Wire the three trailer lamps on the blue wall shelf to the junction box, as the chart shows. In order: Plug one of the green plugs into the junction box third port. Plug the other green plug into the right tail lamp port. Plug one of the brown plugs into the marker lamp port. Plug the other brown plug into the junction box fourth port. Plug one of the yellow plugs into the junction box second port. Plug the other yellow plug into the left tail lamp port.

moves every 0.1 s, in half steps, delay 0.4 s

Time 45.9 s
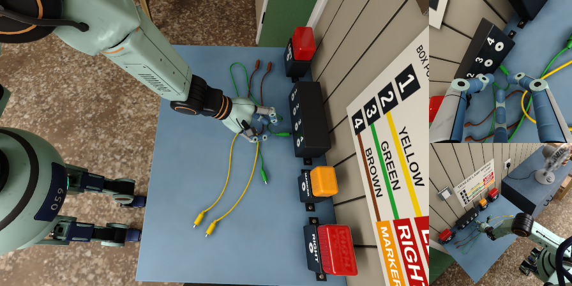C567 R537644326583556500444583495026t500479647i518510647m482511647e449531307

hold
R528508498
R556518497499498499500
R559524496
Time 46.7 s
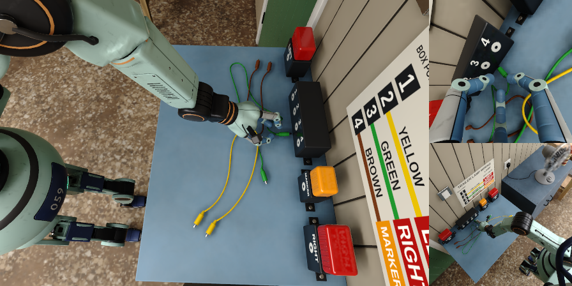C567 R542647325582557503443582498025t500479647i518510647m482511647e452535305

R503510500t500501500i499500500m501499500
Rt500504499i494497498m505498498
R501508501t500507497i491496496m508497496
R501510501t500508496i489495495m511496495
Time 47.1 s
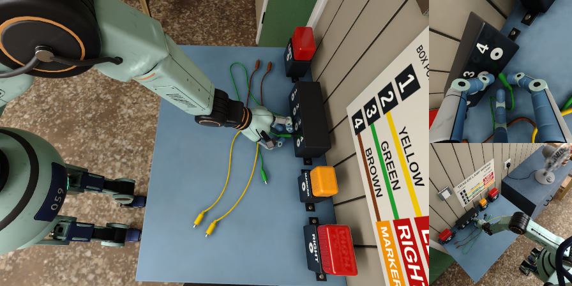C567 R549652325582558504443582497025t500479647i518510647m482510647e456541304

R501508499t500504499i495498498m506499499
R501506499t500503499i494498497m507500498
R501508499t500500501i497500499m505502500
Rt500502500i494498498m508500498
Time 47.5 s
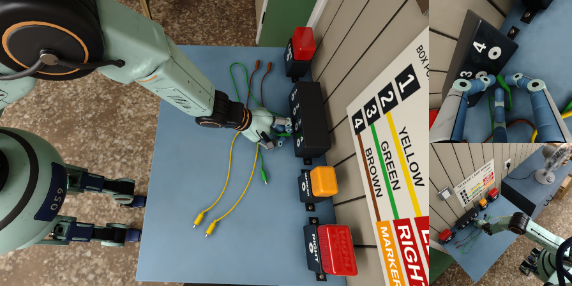C567 R550653325582557504443582498016t500483646i514507645m485506645e456542304

R501508499t500500501i496500499m505502499
R503510497t500503499i493498498m508501498
Rt500503499i492498497m509501497
R504508498t500503498i492499497m510501497
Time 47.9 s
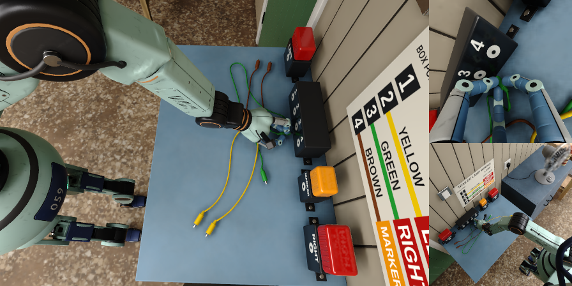C567 R549653325582557504443582498009t500488644i511504644m487502644e456543305

Rt500503499i492499497
hold
hold
R504506498t500501500i493500498m507500498
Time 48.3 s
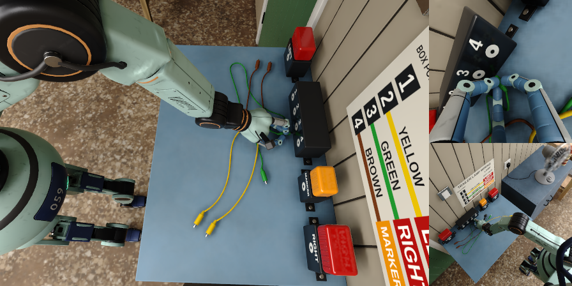C567 R549654325582557504443582498007t500490644i511502644m487500644e456543305

R504504498t500496501i499503500m501503500
R504496498t500491502i505507501m495507502
R501488499t500490503i507508502m493508503
R490478499t500493502i507507502m493508503
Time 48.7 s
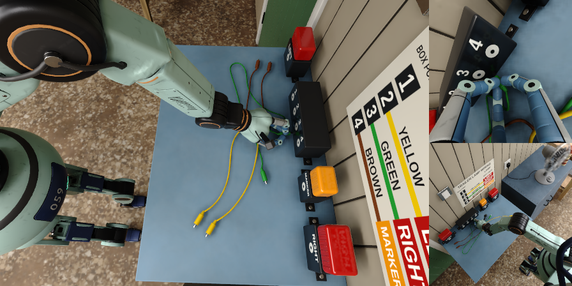C567 R549654325582557504443582498006t500490644i511502644m488500644e456543305

R473472500i504503501m496509502
R444470503m500504501
R425476506m501501500
R448484505
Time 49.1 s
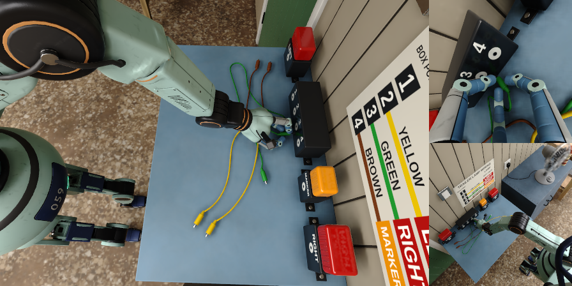C567 R549652324582558504443582497020t500481646i516509646m483506646e456542304

hold
hold
hold
R523504499499498507500
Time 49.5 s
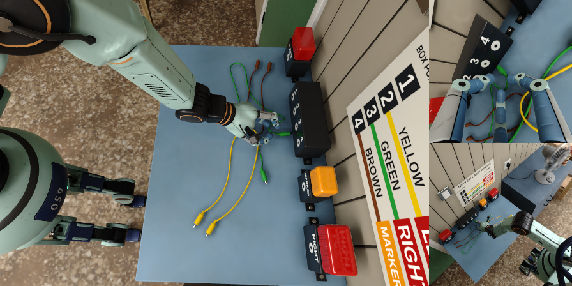C567 R537646325582557504443582497026t500479647i518511646m481511647e451533305

R545510497500496516500
R555514495498496520500
R552514495498496517500
R541514499499496513500
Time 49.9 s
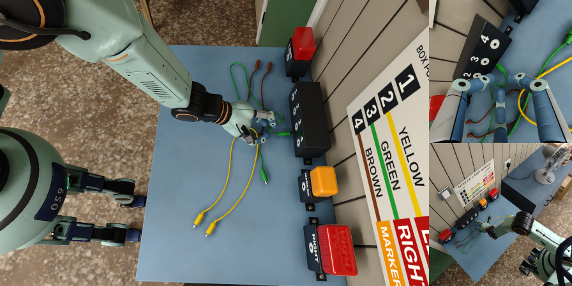C567 R537646325581558504442582497026t500479647i518511646m481511647e450532305

R528514498499498510500
R515514498499498507500
R508514499
R503510500
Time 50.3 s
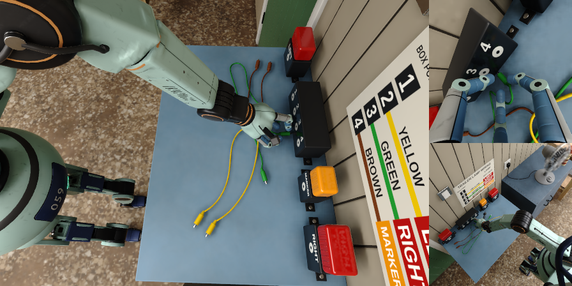C567 R548649325573568506433574494026t500479647i518511646m481511647e453536303

R500508500t500503500i497498500m503499500
R500508500t500504499i497499499m504499499
R501508501t500507497i493497497m508497497
R500508500t500508496i491496496m510496496
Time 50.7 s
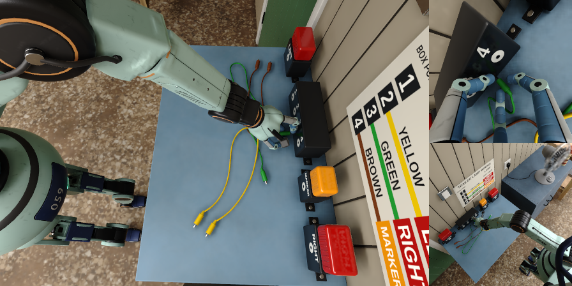C567 R551652325570571507430571493025t500479647i518510646m482509646e455539302

R499508501t500504498i495498498m505499498
R500506500t500503499i494499498m506499498
R501506501t500503500i493499498m506499498
hold
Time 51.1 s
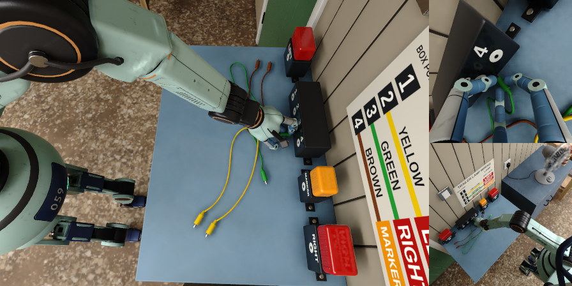C567 R551653325570571507430571493013t500485645i514506644m487506644e456540302

R500508500t500503499i493499498m507499498
Rt500503499i492499498
R501510501m508499497
Rt500504498i492499497
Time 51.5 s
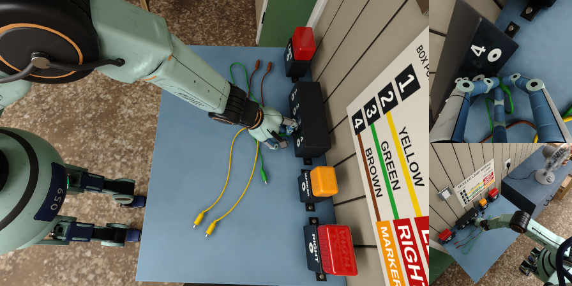C567 R551654325570571507430571493008t500489644i513504643m489503644e456541302

hold
hold
R500498500
R499488501500502500500
R492472503501504499500
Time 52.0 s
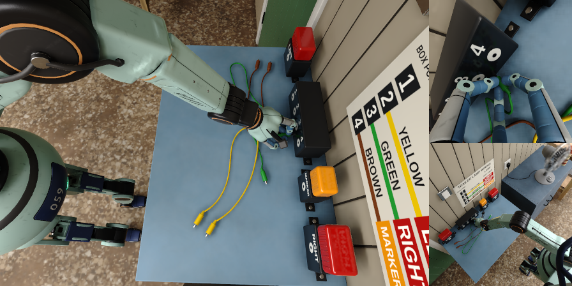C567 R551654325571570506430571493008t500489644i512503644m489503644e456541302

R482462505503504497500
R469464508500508497500
R464472511499514499500
R482486511500514497500
R506502505498510496500
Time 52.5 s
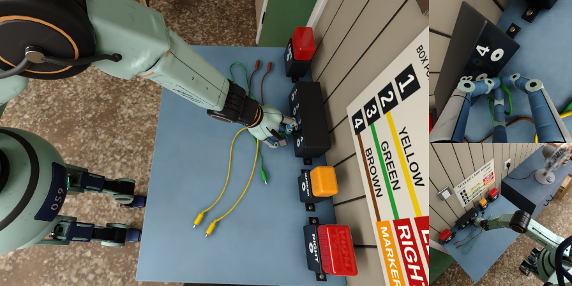C567 R550651325571570506430571494007t500491643i512504644m489503644e455538302

R511508502500506497500
hold
hold
hold
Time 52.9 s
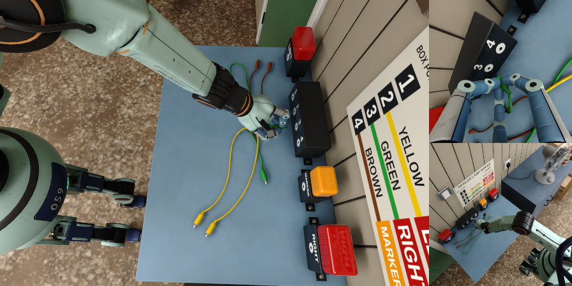C567 R544645327573568500432573500006t500491643i512504644m489503644e451532305

R508496499
R520492499500498500500
R520496499
R514502502
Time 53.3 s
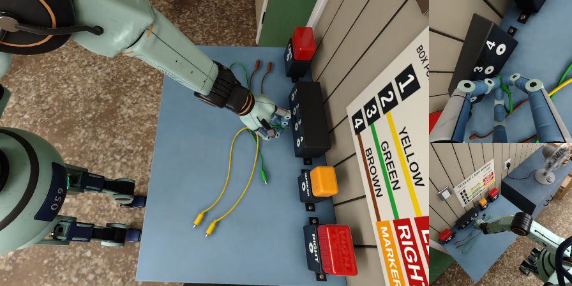C567 R546646327574568498432574502006t500491643i512504644m489503644e451534306

R511504502
R511502502
R510500501
R508498499t500502500
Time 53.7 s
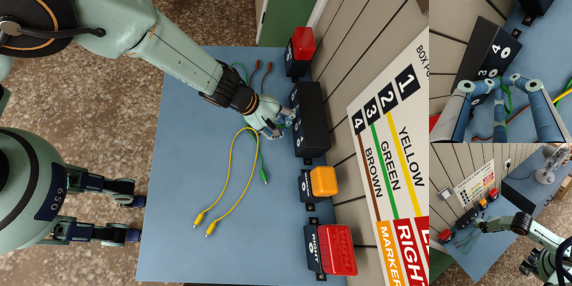C567 R549645327574568499432574501006t500491643i512504644m489503644e452535305

hold
Ri496499499
Rt500498504i502502504m498502504
hold
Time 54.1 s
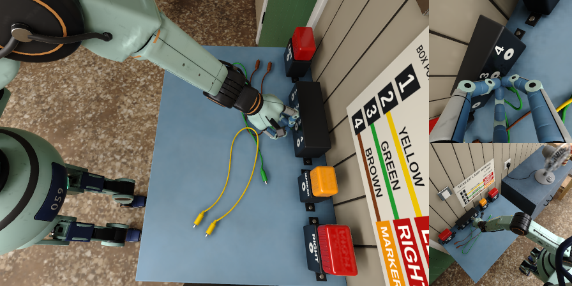C567 R551645327574568499432574501001t500492643i508503643m492503643e453536306

Rt500501503i500500503m500501503
Rt500505500i497499501m503498501
Ri496498500m504497500
Ri495497500m505497500
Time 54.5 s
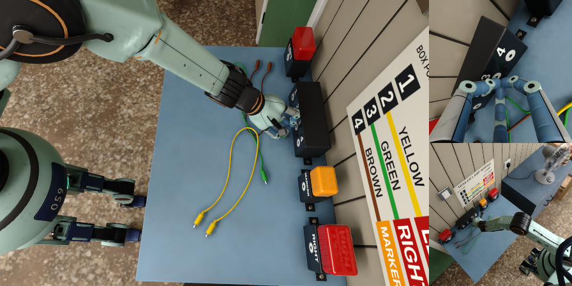C567 R552645327574568499432574501001t500492644i508504644m492504644e453536305

Rt500505498i495497497m505497497
R494498500
R477492501t500499499i501500498m500500498
R459484501t500490499i507504499m493504499
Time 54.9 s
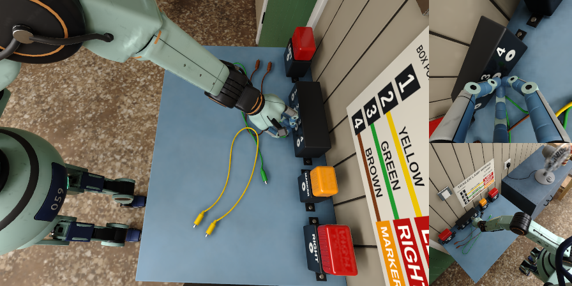C567 R552645327574568499432574501001t500493647i508505647m492505648e453536305

R435476501t500486500i511506500m489506500
R422474503
R424474502t500494500m494503500
R441480501
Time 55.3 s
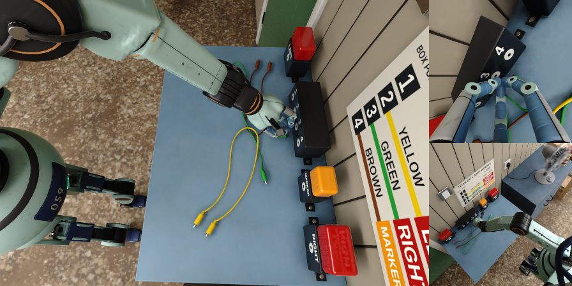C567 R550644327574568499432574501000t500493647i507505647m493505647e452535306

R469490499i501500500
hold
R500502500
hold
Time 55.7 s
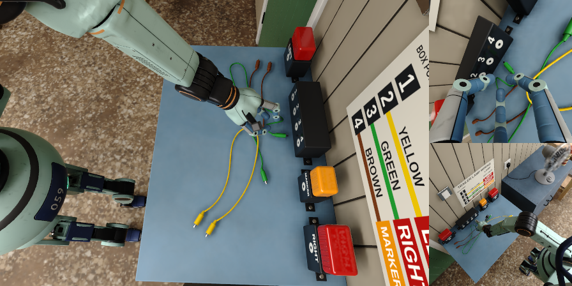C567 R535639328574567499433574501024t500480647i517510647m483510647e445524306

R503504500500502500500
R513514498500508503500
R522524496500514506500
R525528496500514506500
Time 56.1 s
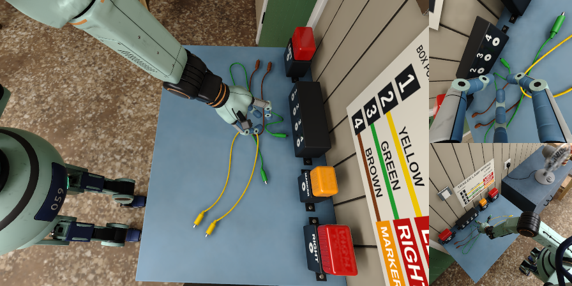C567 R531637328574567499433574501025t500479647i518510647m482510646e443521306

R520526496500510506500
R510514498
hold
hold
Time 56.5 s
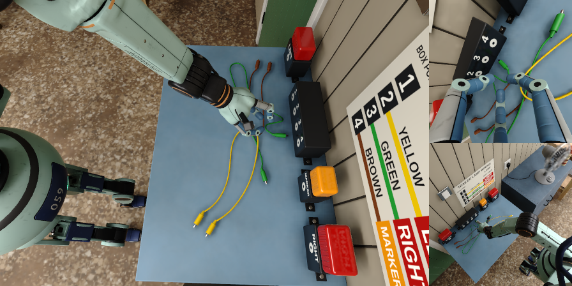C567 R533640327572569495431572505025t500479647i518510647m482510646e445524307

R524510494
R547522489
R552528487
R540526490
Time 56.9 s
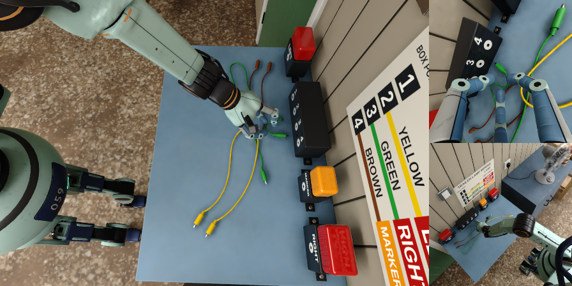C567 R536644327570571492430571508026t500479647i518510647m482510646e447528308

R527524494
R514520496
R506516500
R501512501t500501500i499500500
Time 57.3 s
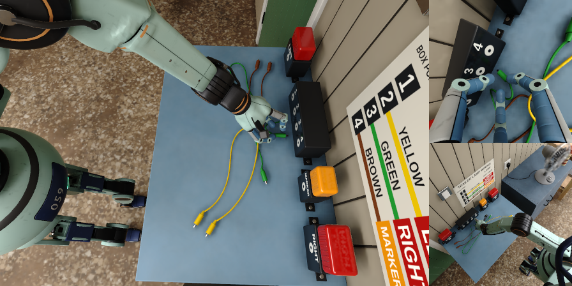C567 R544648325570571492429570509026t500479647i518510647m482510646e451534307

Rt500504499i495498499m504498499
R501508501t500506498i492497497m507497498
R501508501t500508497i490496496m510496496
R500508500t500504498i495499498m505499498
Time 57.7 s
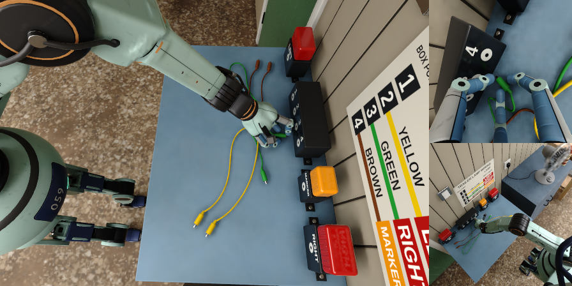C567 R547652324570571492430571509025t500479647i518509646m482510646e454539307

Rt500504499i493498498m507499498
R500506500t500501500i496501499m504501499
Rt500503499i493499497m507499497
R501508499t500503499i492499497m508499497
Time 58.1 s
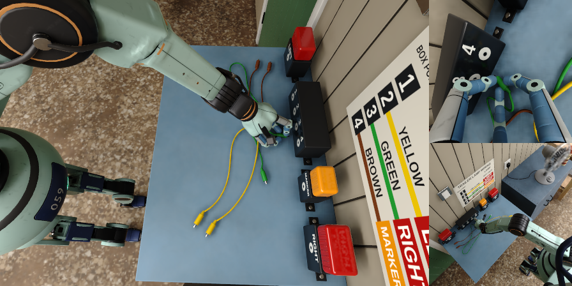C567 R547653324570571492430571508012t500485645i513505644m487505644e454540307

hold
R500508500m508500498
Rt500503499
hold
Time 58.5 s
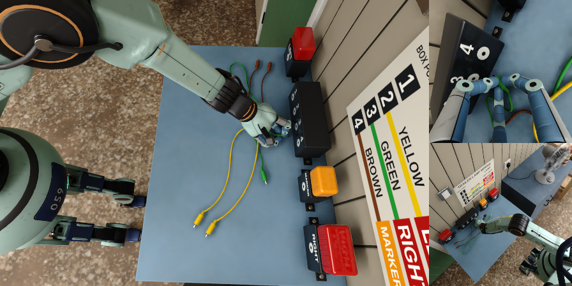C567 R547654324570571492430571508008t500488644i512503643m488503643e454540307

hold
R500498500
R500488500500498500500
R496474502500496497500t500504499i492499497
R488464505500496497500i491498497m509499497
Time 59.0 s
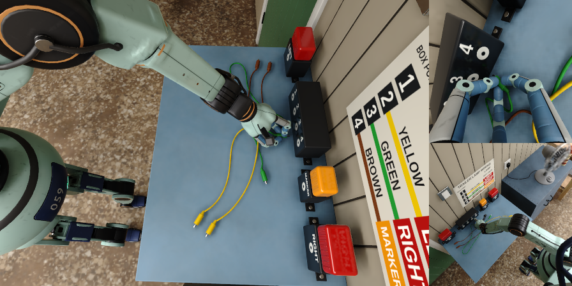C567 R547654324571570492430571509008t500488644i512502644m488502644e454541307

R479462511499492499500
R478468516499488499500m509498496
R495484512498490496500
R513502506500494494500
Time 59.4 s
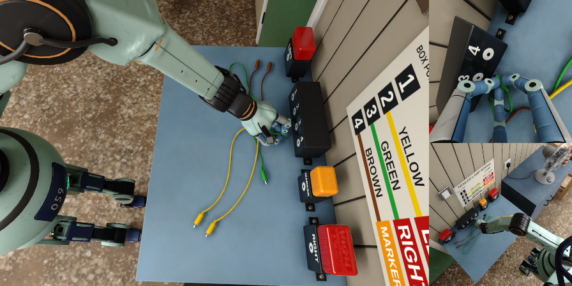C567 R547650324571570493431572507007t500491644i512504644m488504644e453538307

R516508503
R507502501
hold
hold
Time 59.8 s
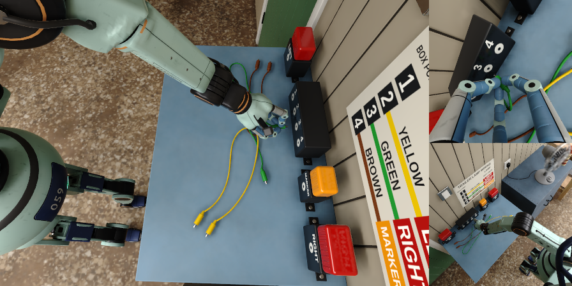C567 R544645327573568498432573502006t500491644i511503645m488504645e450532306

R508498499
R515498498
R515498498
R511498499
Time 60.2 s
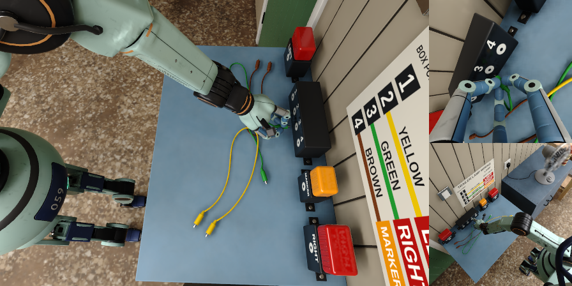C567 R546645327574567498433574501006t500491644i511503645m488504645e451534306

hold
hold
hold
R501500501
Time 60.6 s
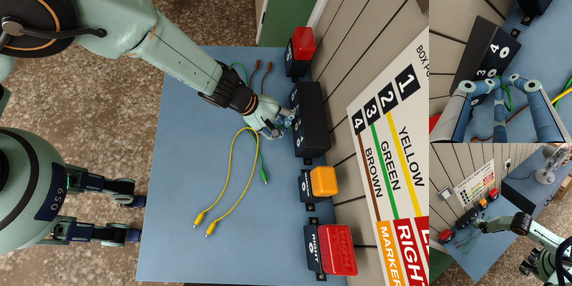C567 R549645327574567498433574502006t500491644i512503645m488504645e452535306

R503500503
R506500502
R506500502
hold
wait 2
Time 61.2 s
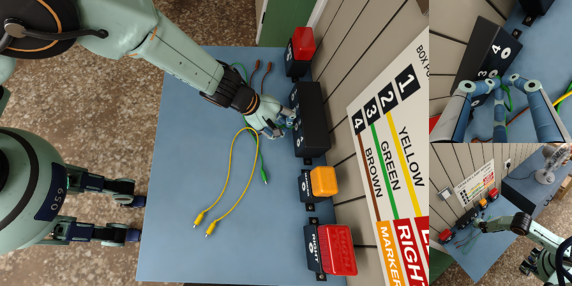C567 R549645327574567498433574501006t500491644i512503645m488504645e452535306

R503502500
R506502500
hold
Rt500502500i491498496m509498497
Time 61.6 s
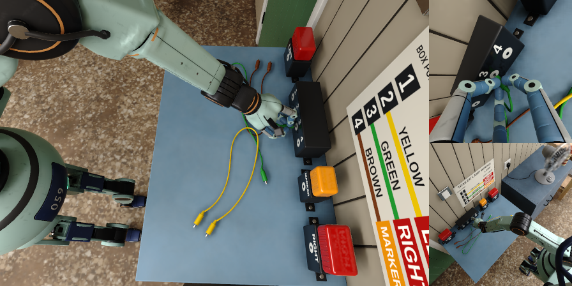C567 R550645327574567498433574502006t500491644i512503645m488504645e452536306

hold
Rt500502499
Rt500501499
hold
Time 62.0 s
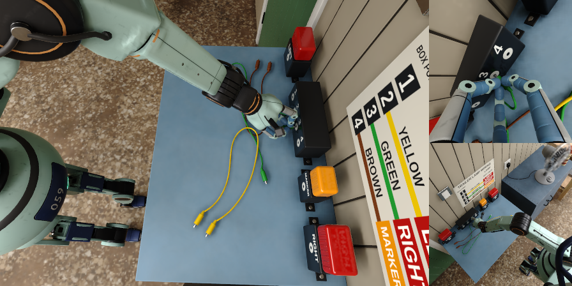C567 R551645327574567498433574502004t500492643i510503645m489503644e453536306

Rm508498495
hold
hold
Rm508498496
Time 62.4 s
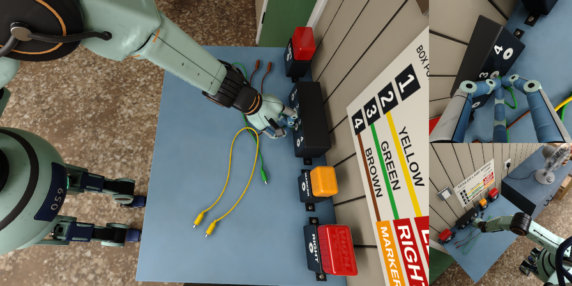C567 R551645327574567498433574502003t500493643i510504645m490503645e453536306

hold
hold
hold
hold
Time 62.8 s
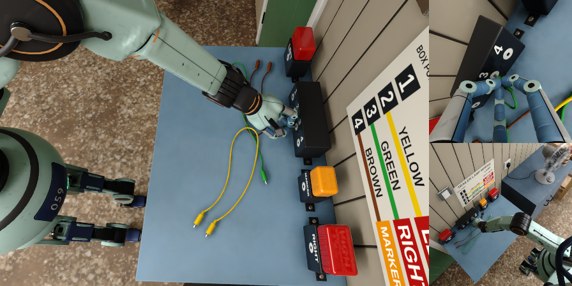C567 R551645327574567498433574502003t500493643i510504645m490503645e453536306

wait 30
R501498499499500507500
R503496497500500516500
R503494497501502517500
R503494500501500514500
R503496500501500508500
R503498500
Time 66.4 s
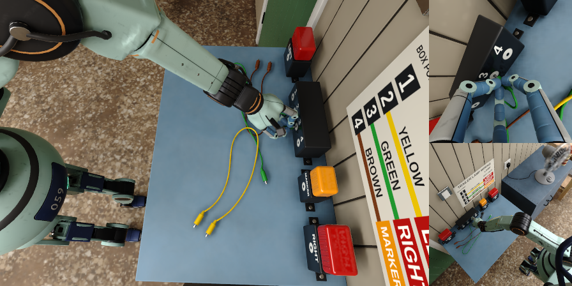C567 R551645327571570498430571501003t500493643i510503645m489503645e452536306

R503500500
hold
hold
hold
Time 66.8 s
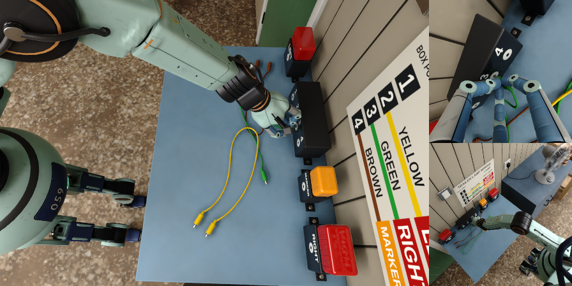C567 R551644327565576498424565502003t500493643i510503645m489504645e452535305

hold
hold
hold
hold
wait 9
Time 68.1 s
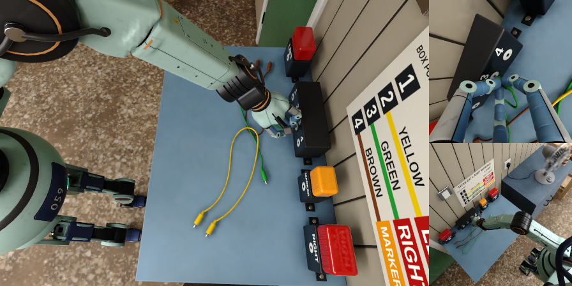C567 R551644327565576498424565502003t500493643i510503645m489504645e452535305

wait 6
R497500500
R492500501
R486504498500502497500
R484510494500502494500
R488518489500504494500
R492526488501506493500
R495528488499506492500
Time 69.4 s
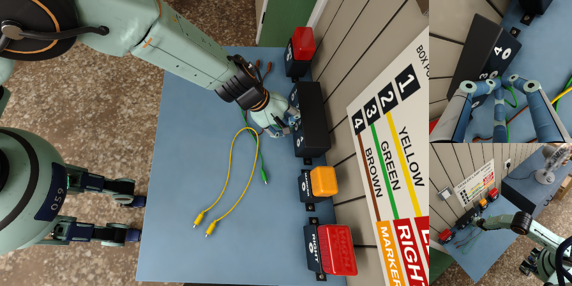C567 R550644327565576498424565502003t500493643i510503645m489503645e452535305

R495524490500504494500
R497518495500502497500
R499514499
R500510500
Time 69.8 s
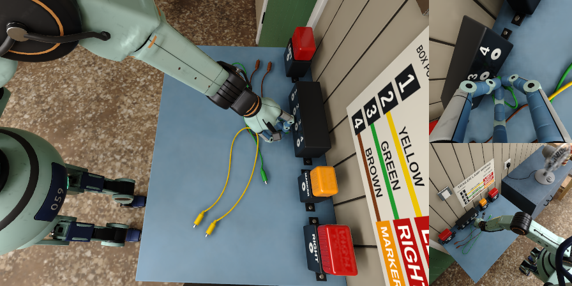C567 R548649325569572496428569505003t500493643i510503645m489503645e452536305

R500506500
Rt500497501i495501498m505501498
Rt500491502i502505500m498505500
R500504500t500488503i507508502m493508502
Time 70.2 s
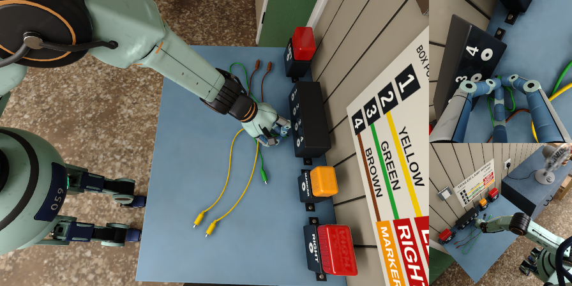C567 R547652324570571494429571506003t500493643i510503645m489503645e454538306

Rt500490502i508508502m492508502
Ri508507502m493507502
Rm495505502
hold
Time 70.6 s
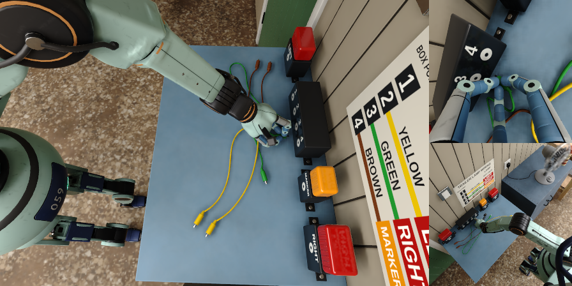C567 R547652324570571494429571506009t500487645i511504644m488504644e454539306

R500502500m497504502
R497500500i503504502
Rm496505502
hold
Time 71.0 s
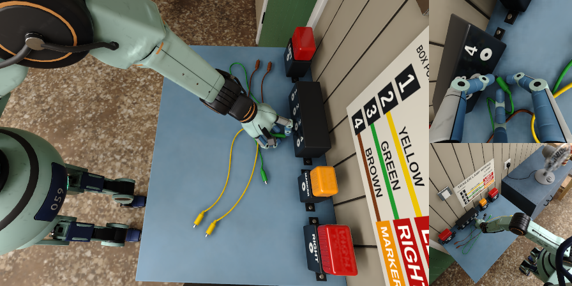C567 R547652324570571494429571506024t500479646i518509646m483509645e454539306

R499502501
hold
Rm498504502
R499502501500500500500i501504501
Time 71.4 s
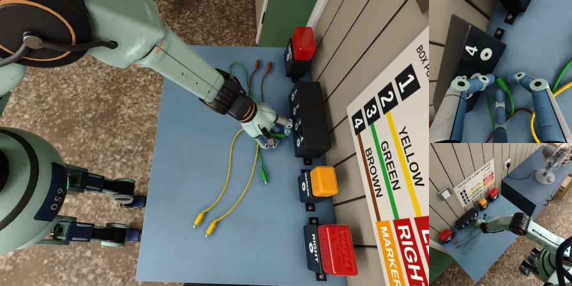C567 R547652324570571494429571506026t500479646i519510646m482510646e454538306

R499502504500506500500
R499504507500512500500t500503501i497500501m502501501
R499506507500510500500t500503499i495498498m504498498
R499508504t500506498i490495496m508495496
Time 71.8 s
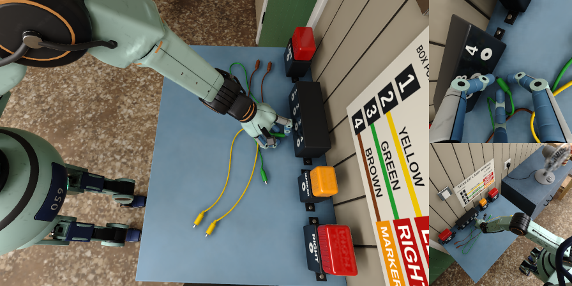C567 R547652324571571494430571506026t500479646i519510647m481510647e454538306

Rt500508497i488494495m511494495
R501504499t500507497i491495496m509495496
Rt500502500i496499499m504498499
Rt500502499i493498497m507498497
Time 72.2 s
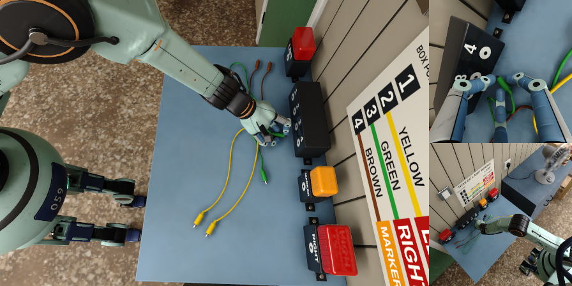C567 R546652325570570490430571510019t500482646i516509646m485508646e453539308

Ri491498497m508498497
Rt500503499i491497496m509497497
hold
Rm509498496
